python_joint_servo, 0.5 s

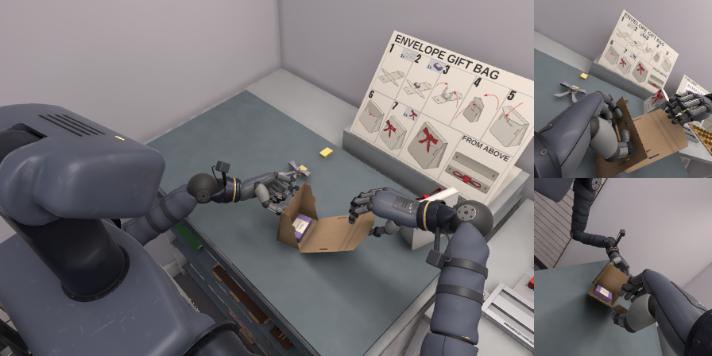R joints 46 30 -30 80 109 -89 -68, 522 -102 941, -10 49 -87, -16 85 50, 30, tips 15 25 124, 21 69 126, 4 70 125, -13 70 121, -27 72 109. L joints 1 25 -15 124 43 -44 62, 488 69 916, 18 -91 -37, -98 -19 0, 14, tips 17 -26 106, 17 -67 107, 6 -44 74, -10 -40 66, -22 -39 59. Torso joints 659. Base. Camera 32 -340 1652, 47 51 -72, 68 -73 -7
right.servo_j([0.799, 0.515, -0.526, 1.399, 1.901, -1.547, -1.181])
right.gripper.move(0.030)
right.move_thumb(0.015, 0.025, 0.124)
right.move_index(0.021, 0.069, 0.126)
right.move_middle(0.004, 0.070, 0.125)
right.move_ring(-0.013, 0.070, 0.121)
right.move_little(-0.027, 0.072, 0.109)
left.servo_j([0.009, 0.442, -0.257, 2.169, 0.756, -0.764, 1.075])
left.gripper.move(0.014)
left.move_thumb(0.017, -0.026, 0.106)
left.move_index(0.017, -0.067, 0.107)
left.move_middle(0.006, -0.044, 0.074)
left.move_ring(-0.010, -0.040, 0.066)
left.move_little(-0.022, -0.039, 0.059)
torso.move(0.659)
base.move(0.000, 0.000, 0.000)

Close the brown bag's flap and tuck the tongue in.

right.servo_j([0.940, 0.417, -0.629, 1.545, 1.798, -1.464, -0.898])
left.servo_j([0.010, 0.442, -0.257, 2.170, 0.755, -0.767, 1.077])
left.move_index(0.018, -0.068, 0.107)
left.move_middle(0.006, -0.044, 0.073)
left.move_little(-0.021, -0.039, 0.059)
